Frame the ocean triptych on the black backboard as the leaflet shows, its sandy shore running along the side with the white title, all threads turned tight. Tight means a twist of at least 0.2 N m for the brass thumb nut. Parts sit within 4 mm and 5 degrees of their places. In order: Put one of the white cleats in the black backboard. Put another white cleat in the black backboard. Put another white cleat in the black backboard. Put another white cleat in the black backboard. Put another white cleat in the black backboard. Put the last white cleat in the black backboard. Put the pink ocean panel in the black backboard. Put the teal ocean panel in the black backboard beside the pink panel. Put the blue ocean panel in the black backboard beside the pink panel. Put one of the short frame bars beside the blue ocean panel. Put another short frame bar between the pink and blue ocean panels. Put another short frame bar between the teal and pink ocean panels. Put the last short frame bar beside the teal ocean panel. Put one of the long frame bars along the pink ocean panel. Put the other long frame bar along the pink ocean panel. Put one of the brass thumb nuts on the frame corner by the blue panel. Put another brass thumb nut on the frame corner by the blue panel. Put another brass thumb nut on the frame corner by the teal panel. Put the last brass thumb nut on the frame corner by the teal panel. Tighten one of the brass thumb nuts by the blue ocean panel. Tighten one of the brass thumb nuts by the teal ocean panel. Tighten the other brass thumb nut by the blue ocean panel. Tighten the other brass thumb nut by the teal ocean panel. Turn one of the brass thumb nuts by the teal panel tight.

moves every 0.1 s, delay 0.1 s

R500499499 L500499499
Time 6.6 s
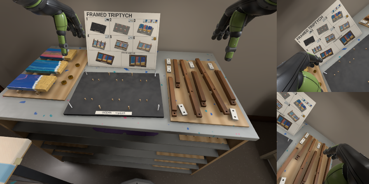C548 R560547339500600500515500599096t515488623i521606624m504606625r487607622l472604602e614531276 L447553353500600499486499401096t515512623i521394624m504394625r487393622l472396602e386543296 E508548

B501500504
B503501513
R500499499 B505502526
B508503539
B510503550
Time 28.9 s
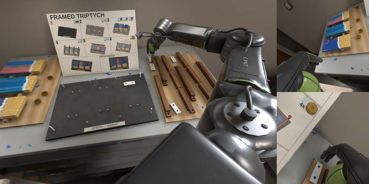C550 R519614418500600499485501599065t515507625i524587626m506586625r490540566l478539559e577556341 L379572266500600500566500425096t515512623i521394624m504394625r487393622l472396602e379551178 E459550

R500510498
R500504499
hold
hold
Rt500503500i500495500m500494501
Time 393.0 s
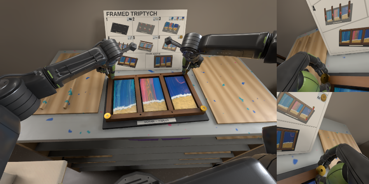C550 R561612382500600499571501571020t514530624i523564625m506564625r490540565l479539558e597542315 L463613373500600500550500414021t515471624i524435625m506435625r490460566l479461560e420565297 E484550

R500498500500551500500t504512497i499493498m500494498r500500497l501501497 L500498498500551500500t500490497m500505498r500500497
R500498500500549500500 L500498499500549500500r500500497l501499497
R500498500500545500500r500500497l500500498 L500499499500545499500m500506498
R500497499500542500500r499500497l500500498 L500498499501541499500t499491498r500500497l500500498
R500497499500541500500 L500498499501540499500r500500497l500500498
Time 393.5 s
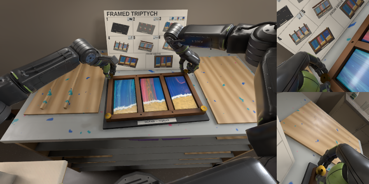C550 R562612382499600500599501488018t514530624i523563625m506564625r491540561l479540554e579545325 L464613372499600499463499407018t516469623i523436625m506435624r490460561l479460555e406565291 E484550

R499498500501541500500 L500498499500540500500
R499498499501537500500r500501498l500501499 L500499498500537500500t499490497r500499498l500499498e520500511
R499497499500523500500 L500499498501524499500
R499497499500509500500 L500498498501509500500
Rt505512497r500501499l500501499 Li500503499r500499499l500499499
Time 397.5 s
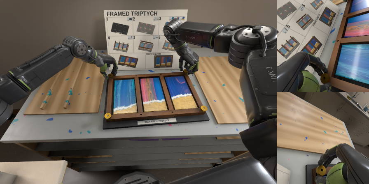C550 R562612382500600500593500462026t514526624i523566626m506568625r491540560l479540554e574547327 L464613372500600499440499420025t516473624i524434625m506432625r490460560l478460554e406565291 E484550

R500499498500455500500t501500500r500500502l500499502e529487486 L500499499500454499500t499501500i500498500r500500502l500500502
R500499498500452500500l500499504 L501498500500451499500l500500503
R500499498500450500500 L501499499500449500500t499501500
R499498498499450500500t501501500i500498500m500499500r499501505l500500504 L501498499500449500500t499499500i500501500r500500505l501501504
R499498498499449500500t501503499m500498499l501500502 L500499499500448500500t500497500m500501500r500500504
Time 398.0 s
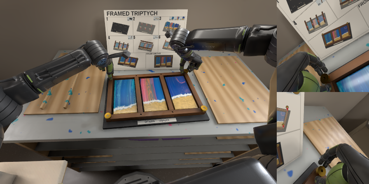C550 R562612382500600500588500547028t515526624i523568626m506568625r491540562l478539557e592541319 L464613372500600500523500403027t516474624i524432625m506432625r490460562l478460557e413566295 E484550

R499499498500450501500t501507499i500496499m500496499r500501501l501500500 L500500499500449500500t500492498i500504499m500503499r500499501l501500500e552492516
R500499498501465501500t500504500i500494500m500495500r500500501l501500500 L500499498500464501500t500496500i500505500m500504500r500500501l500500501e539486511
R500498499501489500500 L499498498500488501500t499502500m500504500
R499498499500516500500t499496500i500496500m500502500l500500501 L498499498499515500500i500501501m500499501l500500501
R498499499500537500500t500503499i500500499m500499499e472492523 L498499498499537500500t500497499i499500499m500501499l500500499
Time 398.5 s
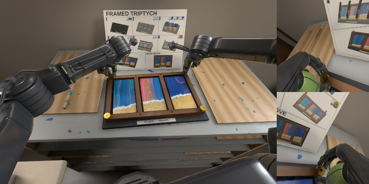C550 R561612381500600500538500592020t516528624i524563626m506564625r490540565l479539559e605543308 L463613373499600501579501439021t515471624i524436625m506434625r490460566l479461560e430563300 E484550

R498499499500549500500t501509498i499498499m500497499r500500498l500500498 L498500498499548500500t501491498i499502499m500503498r500500497l500500497
R500498499500552500500t501512497i499496498m500494498r500500497 L499499498500551500500t501486497i499505498m500507498l501500497e460500486
R501498499500551500500t501508498l501500497 L499499498500552500500r500500497
R501498499500551499500r500500497l501501497 L499499498500552500500r500500497l501499497e471499486
R500498499500548499500t500508498r500500497 L499499499500548500500r500500497
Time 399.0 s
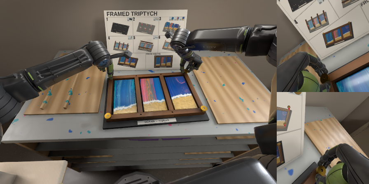C550 R561613382499600500595501532018t515530624i524562625m507564625r490540563l479539557e588541321 L464613372499600499508499400018t516469624i523436625m506436625r490460563l479461557e411564294 E484550

R500498499500542500500t500510497i499496499m499495498l500500498 L499499499500542499500r500500497e491500495
R500498499500539500500r500500497l500500498 L499499499500540499500r500500497l500500498
R499498498500538500500t501511498m499494498l500500498 L499499499501539499500l500500498
R499498498500538500500i499495499r500501497l500501498 L499499499500539499500
R499498498500531500500t501506499i500497500m500496499r500500499l500500499 L500499499500532499500t500493498i500503499m500503498
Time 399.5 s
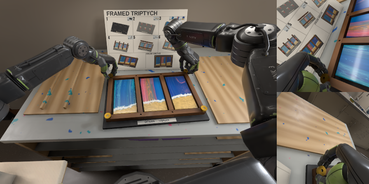C550 R562612382499600500589500454018t515530623i523562625m506564625r490540559l479540554e572547328 L464613372499600500433500425018t516469624i523437625m506436625r491460559l479460553e406564291 E484550

R499498498500512500500t500501500i500499500m500499500r500500501l500500501 L500499499500513499500t500499500i500501500m500501500r500500501l500500501
R499498498501492500500t500498500i500501500m500502500 L500499499500493500500t500501500i500498500m500498500
R499498498501475500500t500497499i500502499m500502499 L500499498500476500500t499503500i500496500m500496501
R499499499500465500500 L500499498500466500500
R499499499500461499500m500501500 L500499498500462500500t500501500i500499500m500498500e493500496
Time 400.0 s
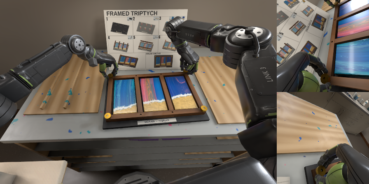C550 R562612382499600500583501445022t516528624i524564625m506566625r490540559l478540554e571548328 L464613372500600500426500433022t517472624i524435625m507434625r491460559l479460554e408565292 E484550

R500498499500460500500t499500500 L501499499500460499500t500501500r500500501l500500501e502517497
R500498499500459500500 L500499499500458499500t499501500i500500501r500500503l500500502e511520502
R500499498500455500500i500502500m500501500r500500502l500500501 L500499499500453500500i500499500r500499503
R500499498500451500500t500499501r500500503l501499503 L500498499500449500500t499501500r499499503l500500502e525497513
R500499498500449500500i500502501 L501498499501448500500i500499500r499499503l500500502
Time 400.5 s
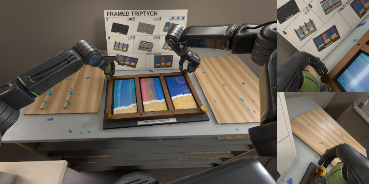C550 R562612382500600500598500520024t515527623i524565625m506567625r490540560l478540554e585542322 L464613372500600499494499400026t516473624i524433625m507432625r491460562l479460555e410570292 E484550

R499499498500448500500t500499501i500502501r500500505l501499504 L500498499500448500500t500499500r500500503l500501504
R499498498500449501500t501504499i499499500m500497499r500500503e536501473 L500500499499448500500t500494499i500502500m500502499r500500502l501501502e549495516
R499498498500455500500t500505500i500495500m500496500r500500503l500500502 L499500498499454501500t500495500i500504500m500505500l501501502e547485514
Li500504500r500500501
R499499499500503500500t500498500i500496500m500497500 L499499498500502500500t500502500i500504500m500499500e498491501
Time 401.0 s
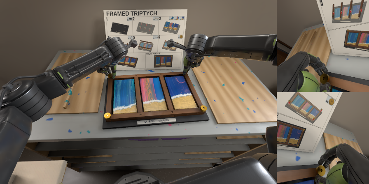C550 R561612381501600499542500591023t515528624i523566625m506566625r490540565l479539559e604542309 L464613373500600500577500436022t515470624i524434625m507433625r490460565l479461559e430566300 E484550

R499499500500528501500t500498500i500501500m500496500 L498500499500526500500t500499500i500501500m500502499
R499499500500544500500t501506498i499498499m500499499r500500499 L498500498499543500500t500494498i500502499m499504498r500500498l500500499
R499498499500551500500t501511498i499495499m500497499r500500497l500500498 L499499498499550500500t501489497i499504498m499506498r500500497l500500497
R499498499501552500500t501515496i499493498m500496498l501500497 L499499498500552500500t500488496i499505498m500505498l501500497e461499485
R500498499501551499500t501512497m500493497r500500497 L499499498500551500500t499489497r500500497
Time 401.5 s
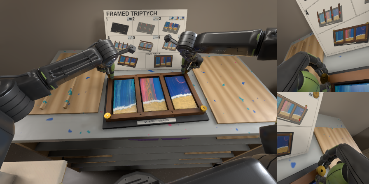C550 R561612382499600499581501559019t515529624i523563625m506564625r490540565l479539559e594541317 L464613372500600499537499407019t517470624i524437625m506436625r490460565l479461558e416565296 E484550

R500498499500549499500r500500497l501501497 L499498498500549500500r500500497l501499497
R500498499500545500500r500500497 L499498499501546500500
R500498499500541500500r500500497l500500498 L499498499501542499500r500500497
R499498499500539500500r500500497l500500498 L499498499500540499500r500500497l500500498
R499498499500539500500t502510498l500500498 L499498500500540500500
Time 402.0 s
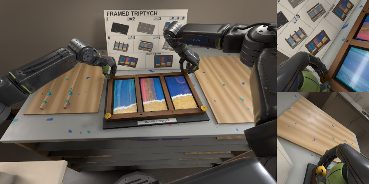C550 R562612382500600500597501474018t514530624i523562625m506564625r491540560l479540555e577546326 L464613372499600500452499412018t516469624i523437624m507436624r490460561l480460554e406566291 E484550

R499498499500537500500t502511497r500501498l500501498 L499499499500538500500r500499497l500500498e520502510
R499498499500526500500l500501498 L500498499501527499500
Rt502511497r499501498 L500498499
Rm500492497r499501499l500501499 L500498499500502499500t498489497r499499499l500499499
L500498499
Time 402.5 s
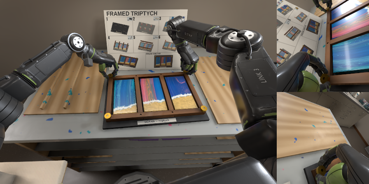C550 R562613382500600499570500429018t514531624i524562625m506565625r490541557l479541552e566551329 L464613372500600500414500450018t516469624i523437624m507436624r491459557l479460552e411567293 E484550

Lt498490497i500503499r499499499
Rt501509498m499493498r500501499 Lt499491498m500504499l500499500
R499498499501497500500t501504499i500498499m500497499 L500499499500497500500t500496499i500501500m500502500
R499499499500492500500t500499500i500501500m500501500r500499500 L500499500500492500500t500501500i500499500m500499500l500501500
R499499499500481500500t500497500i500503500m500503500r500499500 L500499500500481500500t500503500i500497500m500497500l500501500e490495496
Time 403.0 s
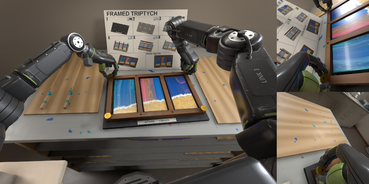C550 R562613382500600500571500430018t515531624i524563625m506565625r490542556l478541551e567551329 L464613372500600500414500448018t516470624i524437624m507436625r490458556l478459551e411567293 E484550

R500499499500469500500t499496500i500503500m500503500 L499500499500469500500
R500498498500463500500e522485493 L500500498500463500500m500499500e488496494
R500498498500460500500t500498500r500500501 L501499497500460500500e497510496
R500498498500458500500t500499500i500501500r500500503l500500503 L500498498500458500500t500501500r500501501l501500501e507521499
R500499498500455500500t500499500i500501500r500499503l500499503 L500499499500454499500r500500502
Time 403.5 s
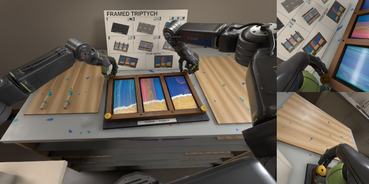C550 R562613382500600500598500479026t515527624i524567625m507568625r490541557l478541551e577545326 L464614372500600500455500411024t516473624i524434624m507434625r490458556l478459551e406567291 E484550

R500499499500452500500i500501500r500499506l501498506 L500499500500450499500i500499500m500499500r500500502l501502503
R500499498500450500500l501498505 L500499499500449500500t499501500i500498500r500501505l501501505e530495515
R499499498500450500500t500501500i500499500m500498500r500500506l500499505 L500499499500449501500t499499500i500499501m500501501r500501508l500501507
R499499498500449500500t501503500r500501503 L499498499500448501500t500497499m500501500
R500499498500450501500t500500501i500500501m500499500 L500500498499449500500t500499500i500499500l500500503e551490515
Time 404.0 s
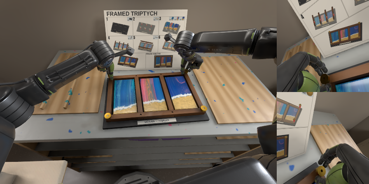C550 R561612382500600499576500565027t515526624i524567625m507568625r490540564l479539558e596541316 L464613373500600500543500410026t515474624i524433625m507433625r490460562l479461557e419569296 E484550

R500498498500468501500t500501500i500496500m500495500r500500501 L500500498499466500500t500496500i500505500m500505500e535484510
R500498499501492500500t500499500i500495500 L499498498500491501500t500498501m499500500
R498498499500518500500i500494500m500495500e486495512 L498499498500517500500t500497501e482496497
R497498500500539500500t500504499i500499499m500500499 L498500498499538500500t500501500i499500500m500502499
R498498500500549500500t501509498i499498499m500498498r500501498l501500498 L497500497499549500500t500496498i499501499m500505499r500500499l501500499
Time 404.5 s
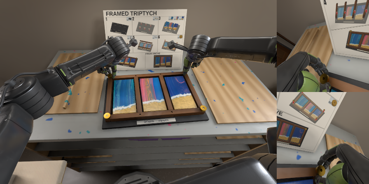C550 R561612381500600499548501588022t515526624i524563626m507563625r490540566l478539560e602542310 L463613373500600501572501431021t515470625i524437625m506433625r490460566l478461560e427565299 E484550

R500498499500552500500t501514497i499496498m499495497r500500497 L498500497500551500500t500491497i499504499m500507499r500500497l501500497e458499485
R500498499500552499500l501501497 L499499498500550500500t500487496i500505498m500506498
R500498499500551499500m499493498r500500497 L499498498500550500500i500506499r500500497
R500498498500547499500t501511497i499496499r500500497l501500498 L499499499500548500500m500506498r500500497l501499497
R500498498500543500500r500500497l500500498 L499499499500544500500t499489497
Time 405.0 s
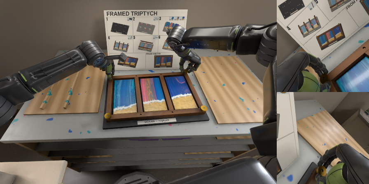C550 R562613382499600500599501513018t515530624i524562625m506564625r490540563l479540557e584543323 L464613372500600500488499401018t517469624i524437625m506436625r490460563l479461557e408565292 E484550

R500498499500540500500t501511497i499495499m500492497r500500497l500500498 L499498499500541500500r500500497
R499498499500538500500r500500497l500500498 L499499499500539499500r500499497l500500498
R499498498501539500500 L499499499500540499500
R499498498501530500500t500506498i500497499m500496498r500500499l500500499 L499499499500531499500t499494499i499503499m500503499r500500499e518499509
R499498498500511500500t500501500i500499500m500499500r500500501l500500501 L500499499501512499500t500499500i500501500m500501500r500501501l500500501
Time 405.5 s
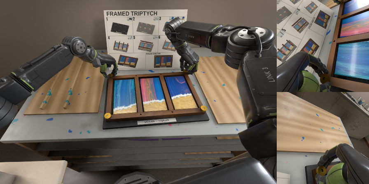C550 R562613382499600500580501440017t515531624i523562625m506564625r491540559l479540554e569549329 L464613372499600500422499437018t517470624i524438625m506437625r490459559l479460553e409568292 E484550

R498498499500490500500t500498500i500502500m500502500 L499498499500491500500t500502500i500498500m500498500
R499498499500473500500t500496500i499504500m500503500 L499499499500473500500t500503499i500495500m500495500
R499498498500463500500e520485494 L499499498500463500500r500500501
R500499498500459500500t500498500 L500499498500460499500e494503496
R500499498500458500500 L501498499500458499500i500498500r500500502l501500502
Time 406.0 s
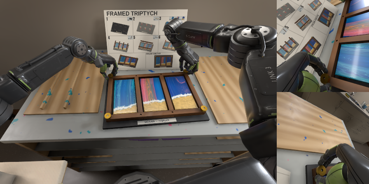C550 R562612382499600500591500459024t515527624i523566625m506567626r491540560l479540555e573546327 L464613372499600500438499422025t517474624i524434625m506433625r490460560l478460554e406565291 E484550

R500499499500456500500 L501499499500455499500t499500500
R500499499500452500500t500499500i501501500m500501500r500500502l500500502 L500499499500452500500t499500501r500499503l500501503
R500498498500450500500i501502500l500499504 L500499499500449500500r500499503
R500498497500450500500 L501498499500448500500r500500503l500500502
R499499498500449500500t500502500i500499500m500498499r499500504l500500503 L500499499500448500500t499498500i500501500m500501500r500501503l500500502
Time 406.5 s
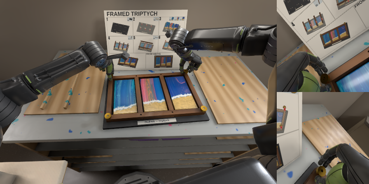C550 R562613382500600499590501544027t515526624i524567625m506569626r491540562l478540556e591541319 L464614372501600500519500402027t516474624i524432625m507432625r490459563l478461557e413566294 E484550

R499499498500449500500t501506499i499496499m500496498r499501502l501500500 L500499499500448500500t500494498i500503499m500503499r500500501l501500501e551494516
R499498498500460500500t500504501i500496501m500495500r500500503l501500501 L500499498499459501500t499495500i500504500m500505500r500500501l500500501e544487512
R500498499501484500500t500498501i500497501 L499498498499483501500
R500498500501511501500i500499501m500497501l500500501 L498499498499510500500t500502501i500503501m500499500l500500501
R498499500500534501500t499502499i500498499m500500499e477495520 L498500498500533500500t500503500i500504500
